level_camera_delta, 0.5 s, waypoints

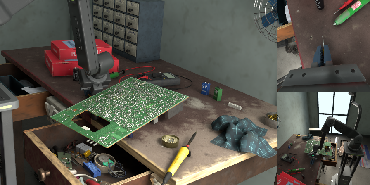R -146 466 1220, -31 73 61, 89 0 45, 6. Camera 489, 2 36 93, 100 -6 0

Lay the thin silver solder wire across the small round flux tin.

R502443495500500500499
